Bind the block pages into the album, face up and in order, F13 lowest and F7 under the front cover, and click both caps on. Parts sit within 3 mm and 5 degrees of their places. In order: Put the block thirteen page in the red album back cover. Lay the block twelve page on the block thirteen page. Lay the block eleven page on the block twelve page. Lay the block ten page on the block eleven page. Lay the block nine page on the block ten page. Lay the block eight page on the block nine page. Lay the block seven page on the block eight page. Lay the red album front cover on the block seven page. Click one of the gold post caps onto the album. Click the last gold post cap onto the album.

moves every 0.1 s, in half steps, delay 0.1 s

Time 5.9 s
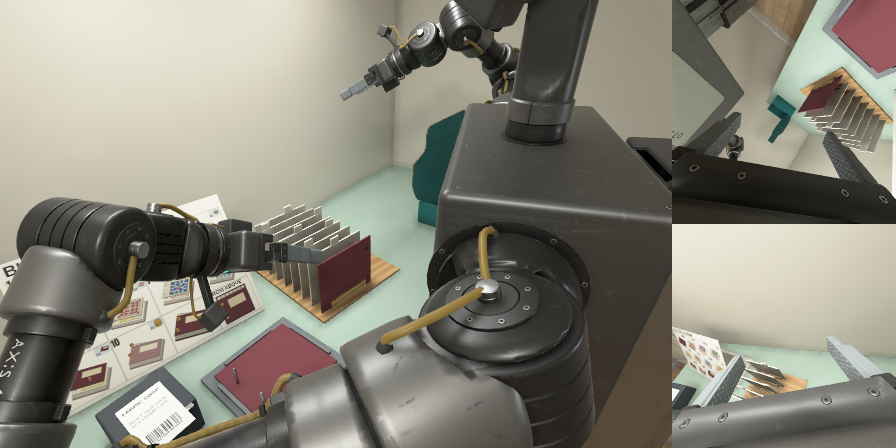C530 R509545499417550525532507594110e616540502 L483582367561553558421539548110e442573270

hold
B496500501
B484500502
B469500504
B456500506
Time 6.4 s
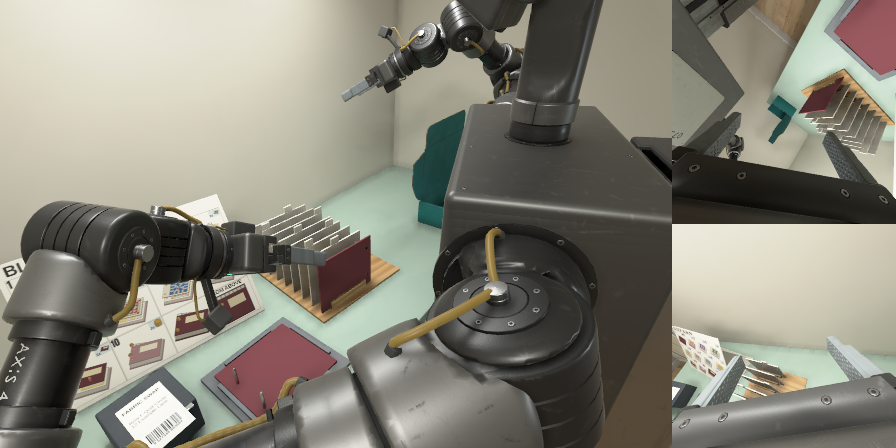C530 R511546498417550524532507595110e618540501 L485583366561553558421539547110e445573269

B447500508
B443500509
B443499509
B448499508
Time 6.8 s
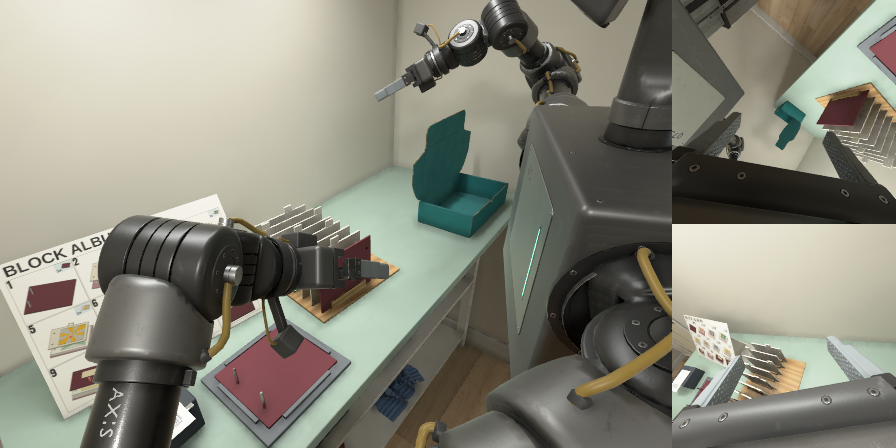C530 R534545486416549522529507595110e640539493 L511582354559553560420538545110e473573256

B458500505
B472500502
B487500502
hold
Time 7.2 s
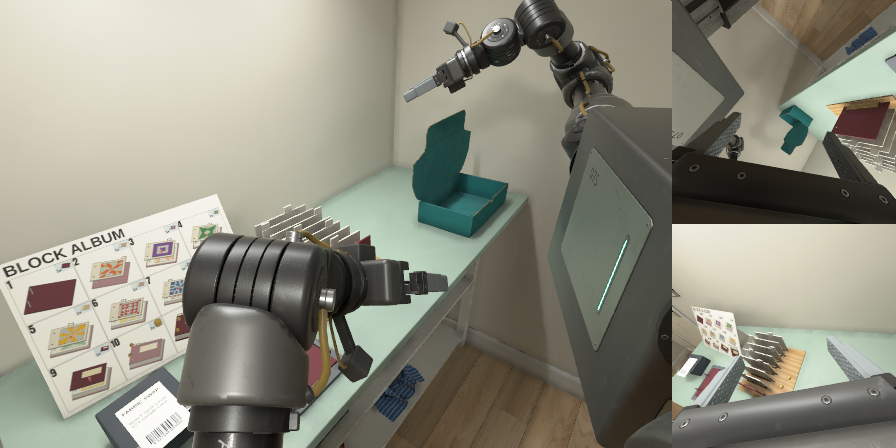C530 R545544481415549521528507596110e650540489 L524582349558554561419538544110e486573250

hold
hold
hold
hold
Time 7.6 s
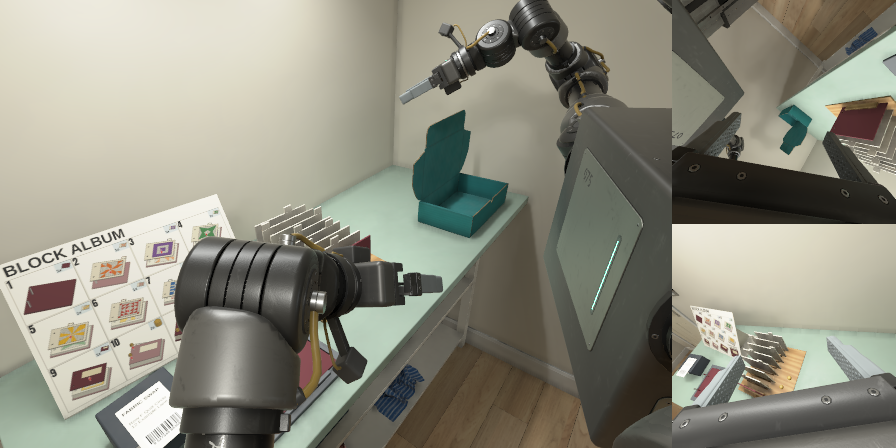C530 R543545482416550521528507596110e650540489 L522582349559553561419539544110e486573250

hold
hold
hold
hold
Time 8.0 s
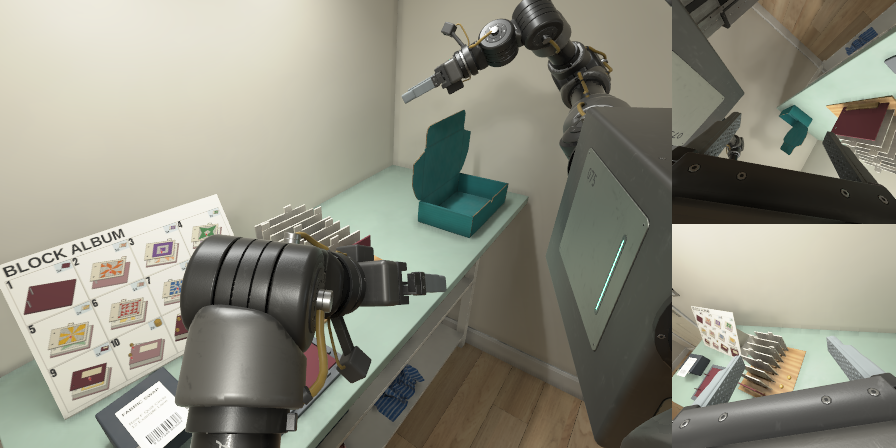C530 R543545482416550521528507596110e650540489 L522582349559553561419539544110e486573250

hold
R497512502500496500460e506506498 L510496503499496493460
R485530507502492499460e515502493 L515494509498494484460
R470558513502486496460e521500491 L524492517496490475460
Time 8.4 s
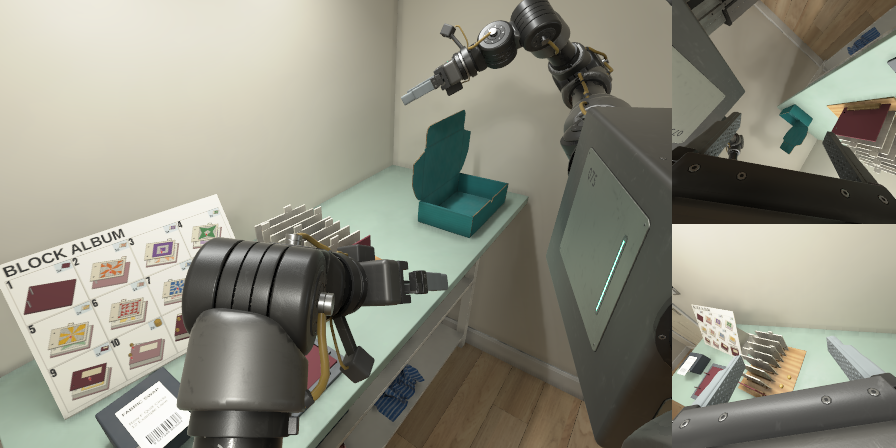C530 R543547482415550519526507596110e650540489 L524582350560552562420542543104e486573250

R459580519503478495500 L530488519495486468460
R452592523503474495460 L533486520494484464460
R449594522503472495460 L532484521494484464460
R445598520503470495460 L526484520496486462471
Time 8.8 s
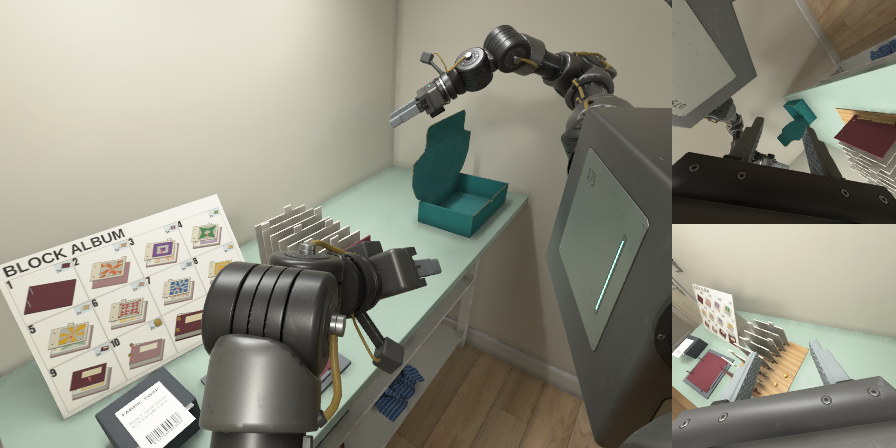C530 R534563486416553508511504599059e652542489 L530579354564540566428561533046e487580251

R441598518503470495470 L520484520495488461500
R437594517504468492500 L519484518493488462500
R431592513504466492500 L518486519493488462500
R429588510504466492500 L512486519494490464500
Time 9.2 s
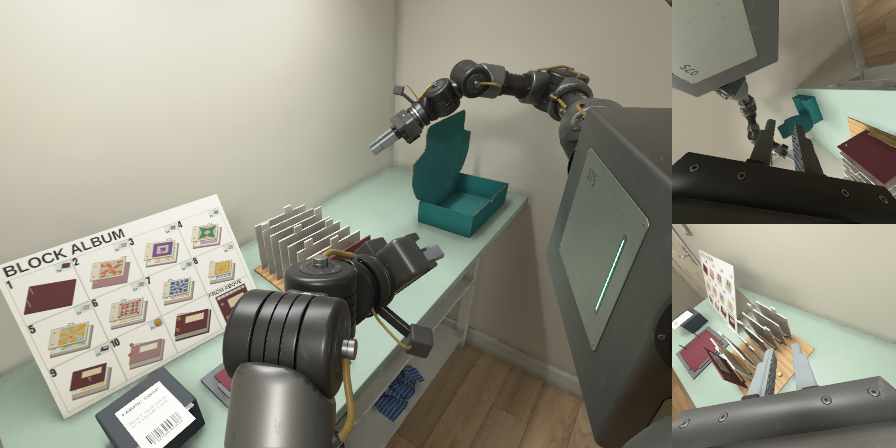C530 R521583490419557490489501599022e642549493 L534576358566525571444580524024e490589253

R427582507507464492500 L508486517493490462500
R423570499507464492500 L505484516493490462500
R420558492505464491500 L505484516495492461500
R417540481505462491500 L501486514495492461500
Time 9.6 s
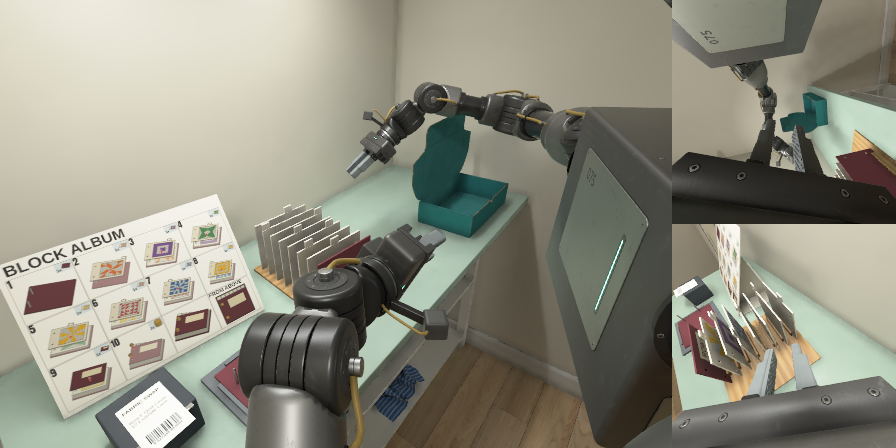C530 R504601491429563469460499592022e612566496 L536573362566509575470594516024e494599255

R415524473505462491500 L497488515493494462500
R411508461505464491500e350468470 L493486513493494462500
R412498452505466491500e355440461 L493486513495494461500
R427502456505474493500e385446460 L490488513495496461500
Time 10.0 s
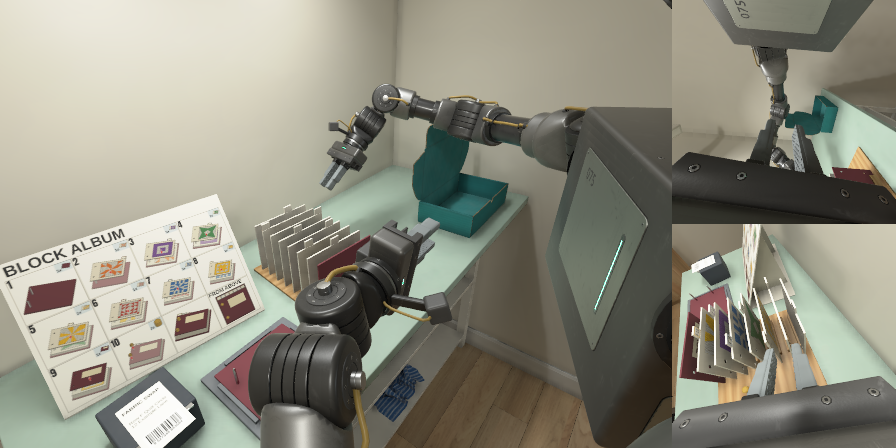C530 R487604484442568455439500579022e589565493 L535570365563496577493599510024e497605256

R445516462505484496500e420472466 L487488513495496461500
R470526478503492498500e457494478 L483488514495496461500
R488524491 L481492515495498461500
R497516500 L478492514495498461500
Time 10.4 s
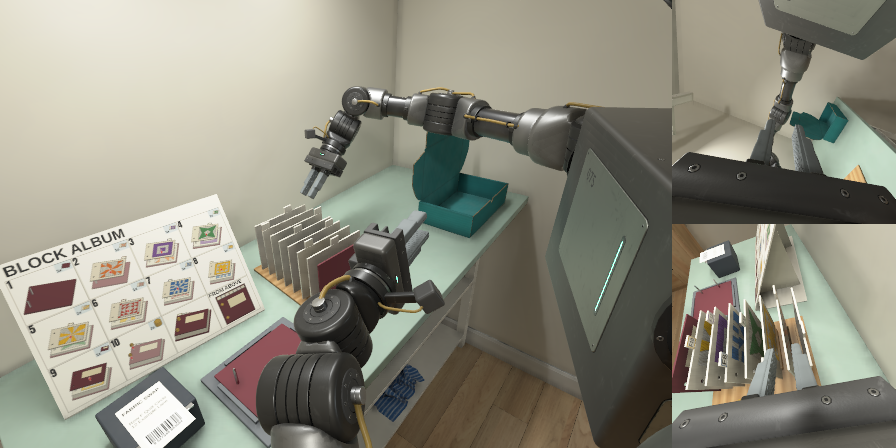C530 R477608477449571451430500572022e570558486 L532568368558482579521597507024e502612258

L476492511495498461500
L472494509495500461500
L469494509496502460500
L465496510498502461500
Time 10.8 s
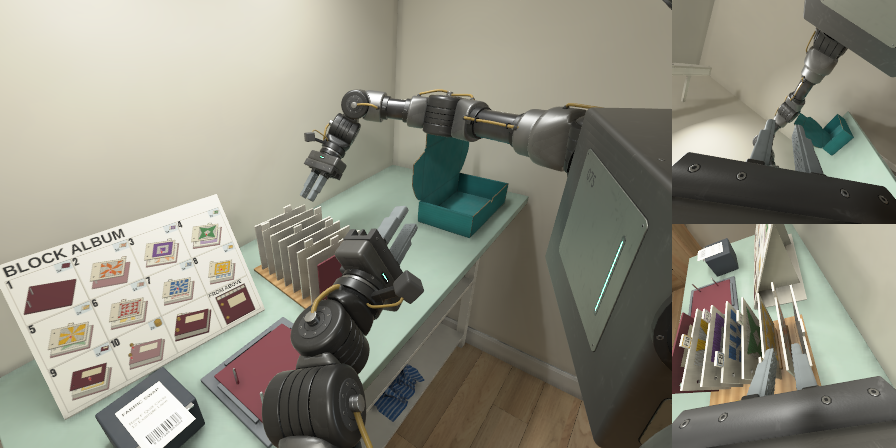C530 R477609477449571451431500572022e569559485 L526566370551469580548588503024e507618260

L465498510498502461500
L460498511498502461500
L458500508499502460500
L455502507499502460500
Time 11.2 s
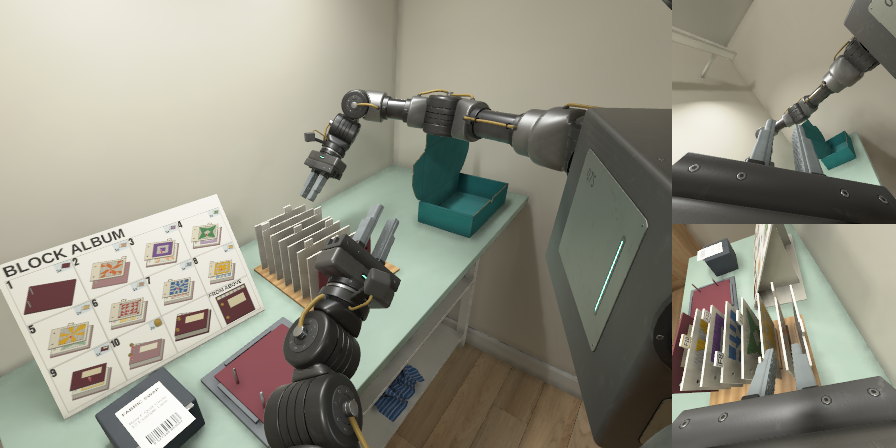C530 R477609477449571451431500572022e569559486 L517566372541456580573568500024e513625264

L454502506499504460500
L451504505499504460500
L449506507500506462500
L447508506502506460500
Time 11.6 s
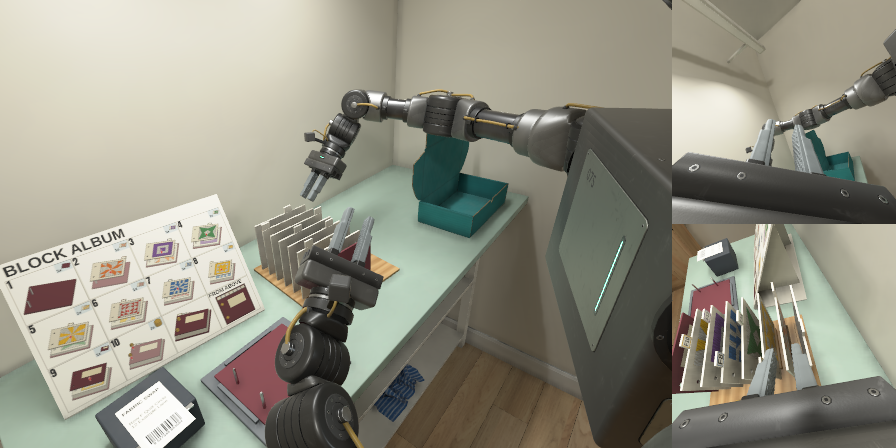C530 R477609477449571451431500572022e569559486 L507567374529446579590544497024e518630267

L447508504503506462500
L457510503501504469500
L467504503500502477500
L483502501500502487500
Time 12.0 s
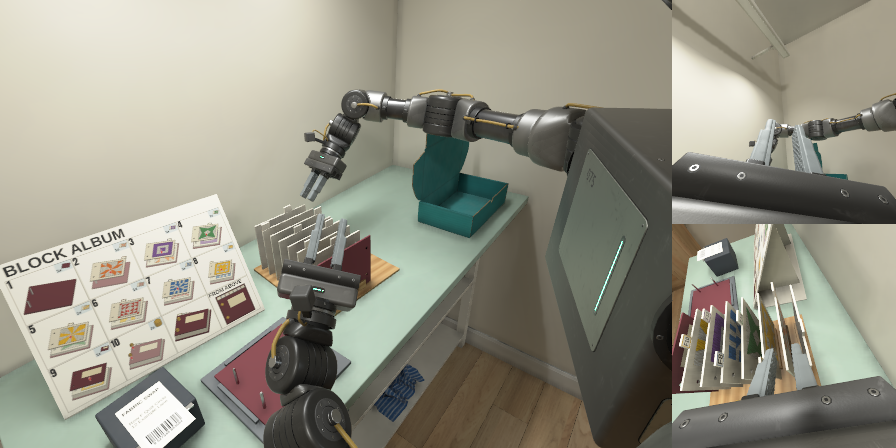C530 R477609477449571451431500572022e569559486 L498569375520440578597525494024e521632270

hold
hold
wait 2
R501508494498500501500
R501518489
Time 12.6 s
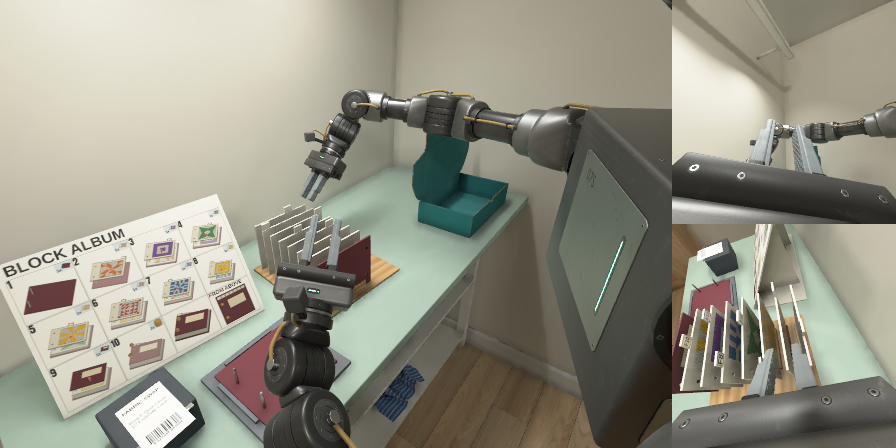C530 R477609477449570451431500572022e570559486 L497569375518439577598521494024e522633271

R500528490 L500500500
R497530492
R492538493
R491546492
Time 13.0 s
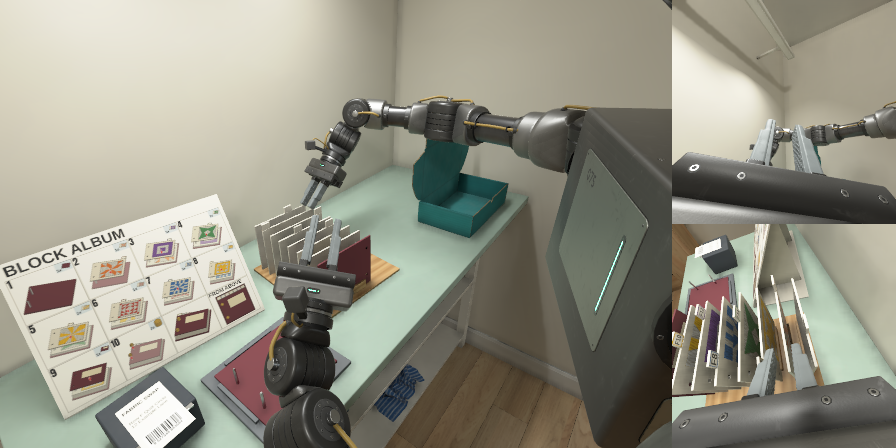C530 R477615475449570450431500572022e570562486 L497569375518439577598521494024e522633271

R490550490
R493546491
R495534494
R498522497
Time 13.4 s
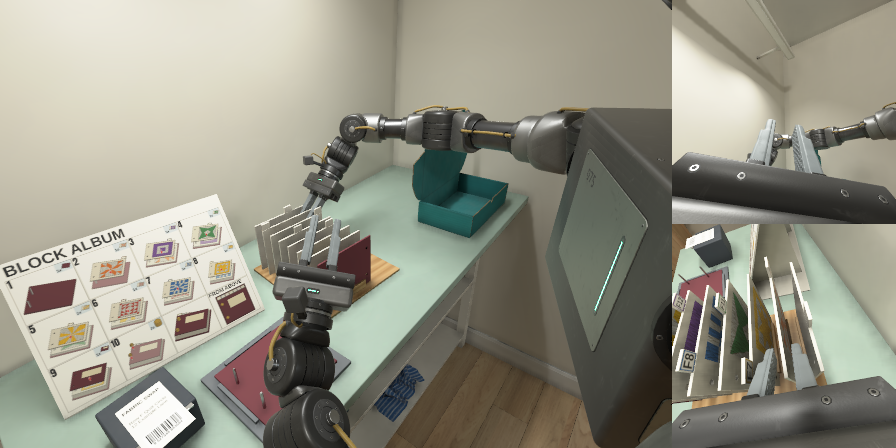C530 R475625473449570450431500572022e568568484 L497569375518439578598521494024e522633271

R499510498
hold
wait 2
R500500500500500500478
hold
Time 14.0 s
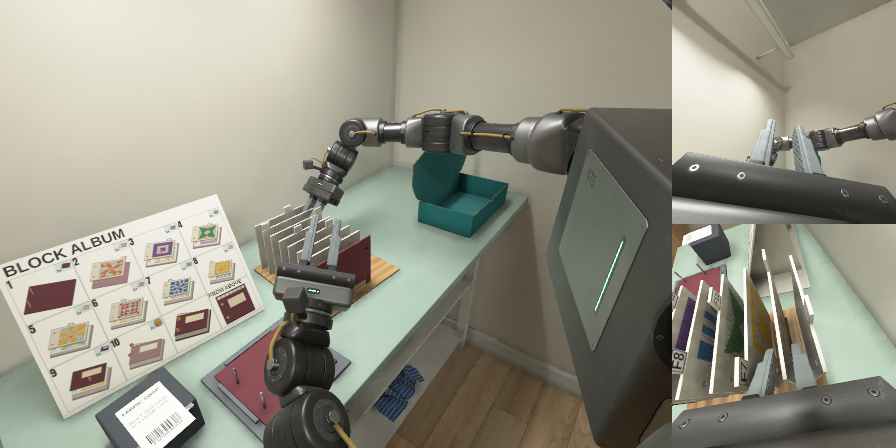C530 R475627473449570450431500572022e568569483 L497569375518439577598521494024e522633271

hold
R500498500
hold
hold
R502494499
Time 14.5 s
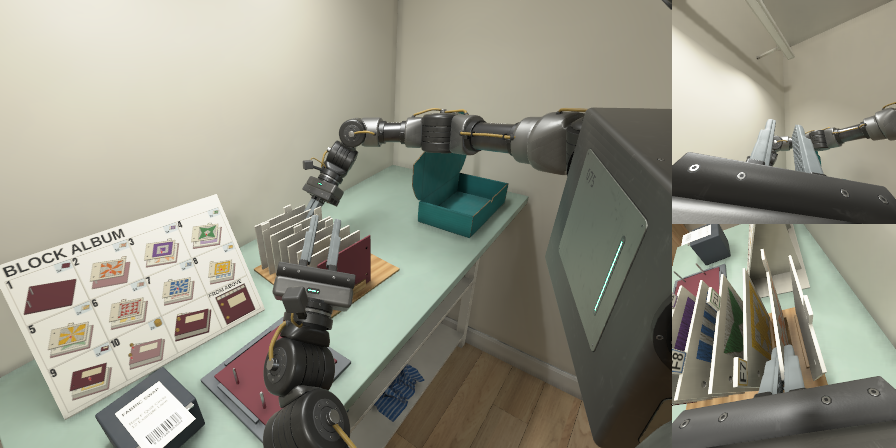C530 R474627473449570451431500572004e568569483 L497569375518439577598521494024e522633271

R502486499
R502470499
R502450499
R504428502
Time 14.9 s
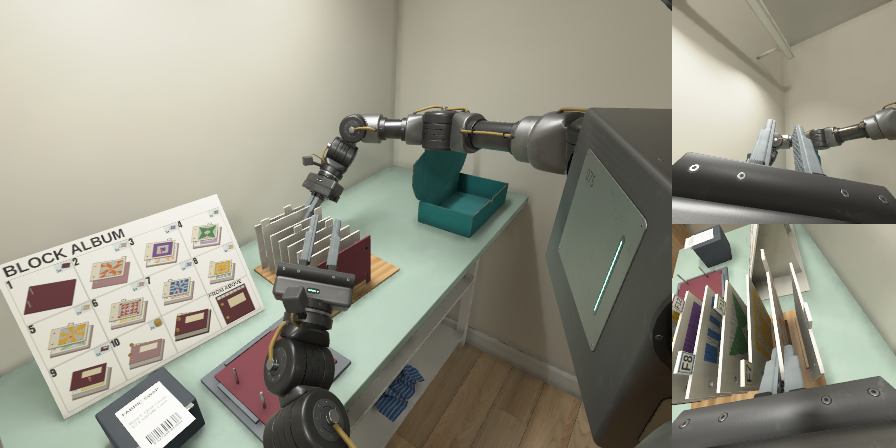C530 R475623473449570451431500572004e568568484 L497569375518439578598521494024e522633271

R507408505
R511398507
R512390509
R513390500498498501500e513428507
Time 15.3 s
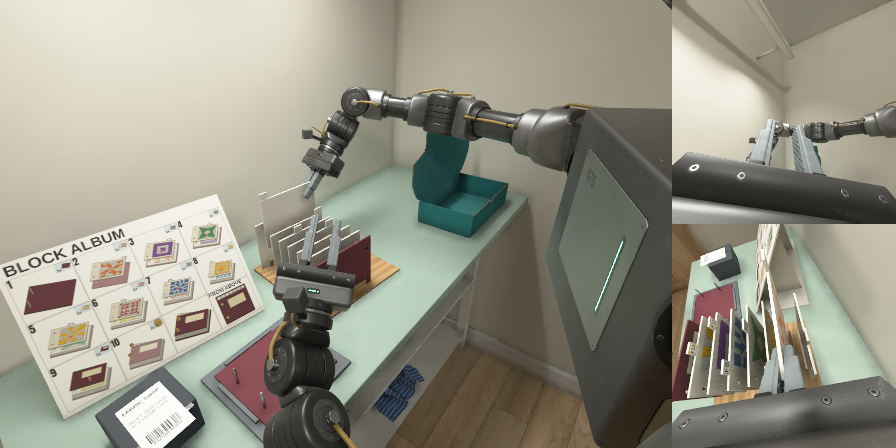C530 R476603475448570451431500572004e570558486 L497569375518439577598521494024e522633271

R515392483495494504500e518434506
R520410454488490507500e528468513
R525436425480484513500
R527462408475480517500
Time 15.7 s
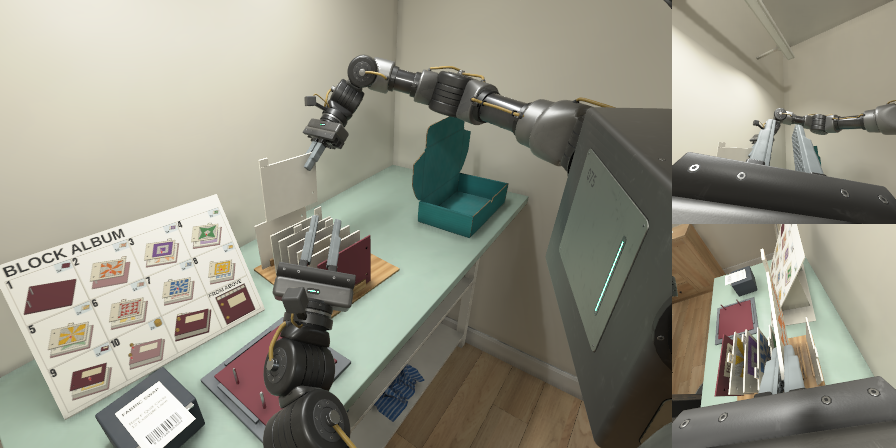C530 R480582466448563442426501567004e576548488 L497569374518439577598521494024e522633271

R524480405474478518500
R523490406472476519500
R521494410472476519500
R523494419472476519500
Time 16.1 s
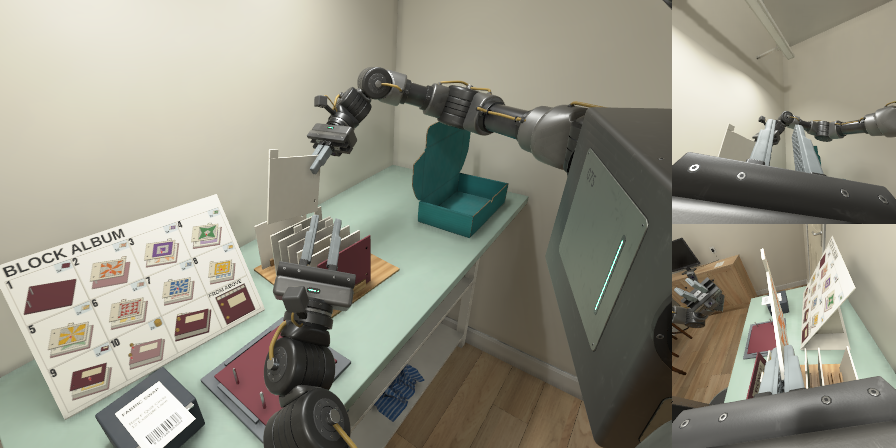C530 R485579449451547426417502556004e581556491 L497569375518439578598521494024e522633271

R522494424472476519500
R521494433472476519500
R520494438472478519500
R520494444472478519500
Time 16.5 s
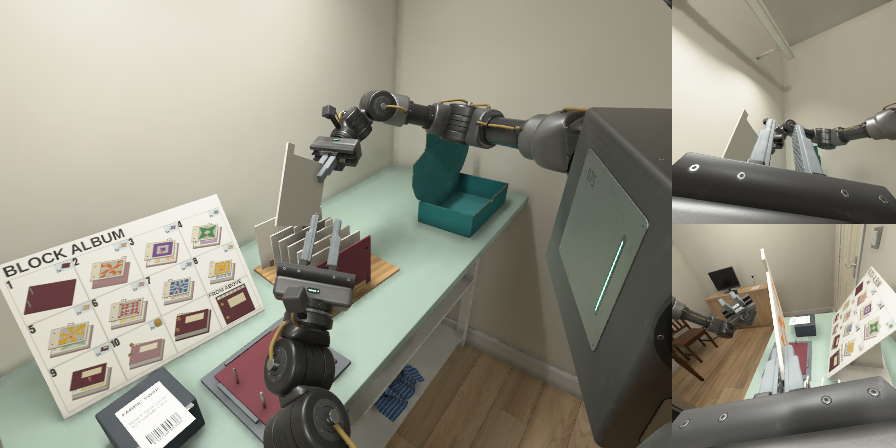C530 R489577434460525412409500541004e583567491 L497569375518439578598521494024e522633271

R520492451472478519500
R519492457472476519500
R519494462472476519500
R518494468474478518500
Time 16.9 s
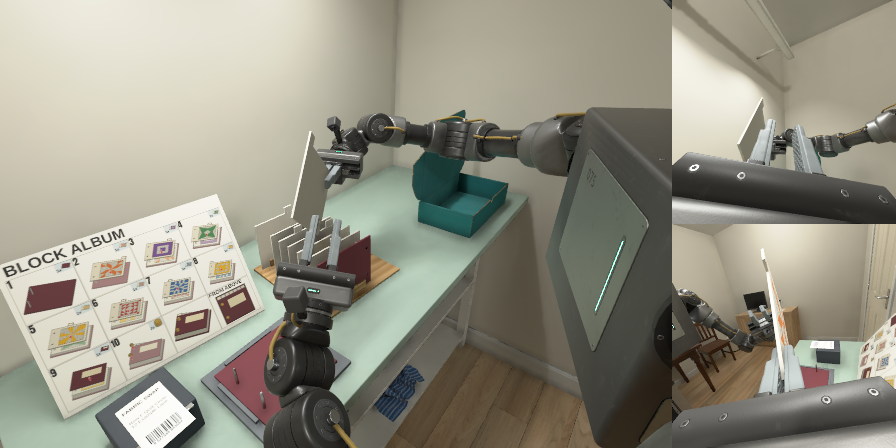C530 R494576423476500403403492524004e581579487 L497569375518439578598521494024e522633271

R518494471474478518500
R517492476474478518500
R516494482474478518500
R513494487478482514500
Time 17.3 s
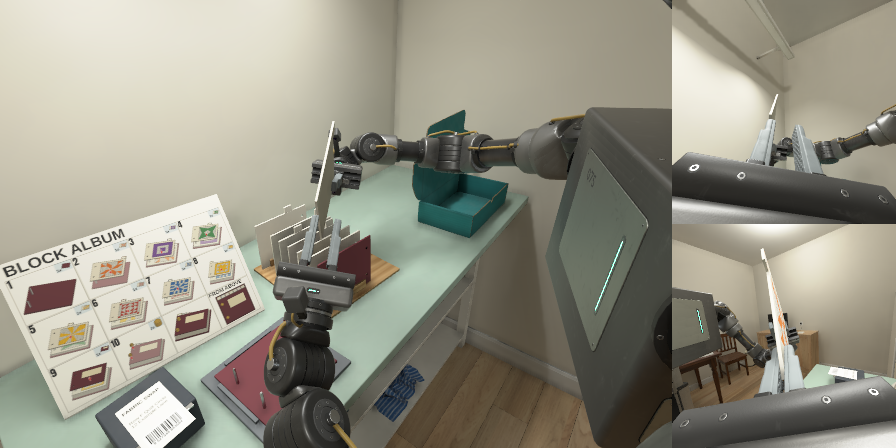C530 R497574418491481402402484512004e577584484 L497569375518439577598521494024e522633271

R509496493485488510500
R506498495492492506500
hold
hold
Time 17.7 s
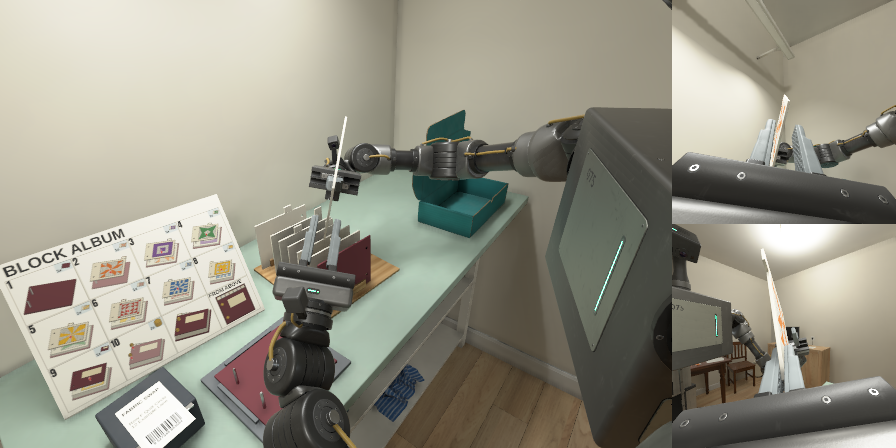C530 R499574417500472404403478506004e573588481 L497569375518439577598521494024e522633271

hold
L502496506
L504490515
L507480528
L510472538501498502500
